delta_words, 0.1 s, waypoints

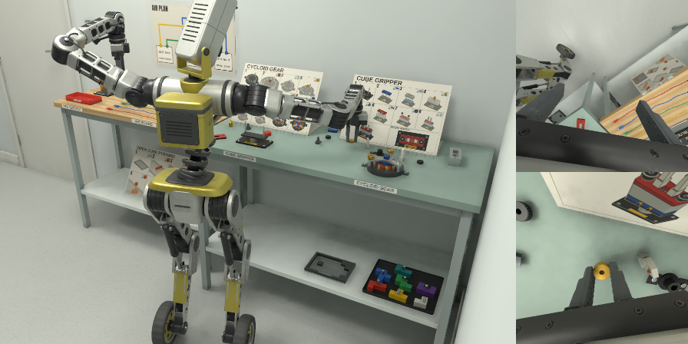R 402 739 1870, 0 100 0, 100 0 -5, 23. L -578 461 1951, 0 100 0, -18 0 98, 110. Base. Camera 778, 0 43 90, 100 0 0

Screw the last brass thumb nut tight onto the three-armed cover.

R right 30 up 65 near 64 ccw 19 close 23 L right 0 tipaway 0 B500500500
